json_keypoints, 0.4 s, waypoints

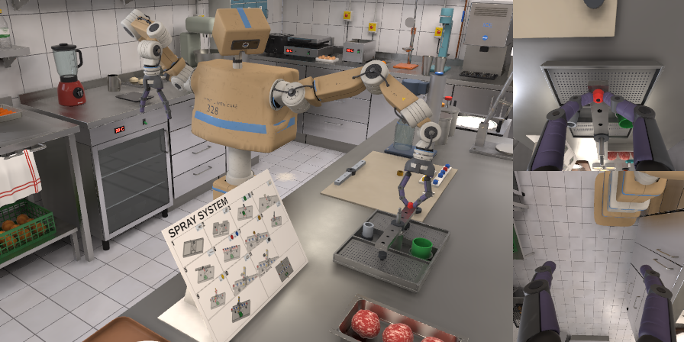R 287 -193 289, 0 0 -100, 0 100 0, 126, tips 0 -74 146, 0 74 147. L 91 760 102, 27 -1 -96, -2 100 -2, 11, tips 0 14 145, 0 -14 146. Base. Camera 1449 1065 774, -76 -51 -40, -56 83 1
{"right": {"points": [287.3, -192.9, 409.3, 287.0, -266.0, 289.3, 287.2, -119.9, 289.3], "thumb": [0.0, -74.4, 146.1], "index": [0.0, 73.6, 146.7]}, "left": {"points": [58.3, 761.3, 217.7, 90.3, 775.6, 101.8, 91.0, 744.3, 102.4], "thumb": [0.0, 13.9, 144.6], "index": [0.0, -14.0, 146.0]}, "base": [0.0, 0.0, 0.000]}

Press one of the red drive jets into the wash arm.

{"right": {"points": [287.7, -192.8, 409.2, 287.4, -265.9, 289.3, 287.6, -119.8, 289.2]}, "left": {"points": [60.4, 761.3, 208.2, 92.3, 769.5, 92.3, 92.7, 749.5, 92.8], "thumb": [0.0, -10.2, 131.9], "index": [0.0, 24.8, 121.3]}}
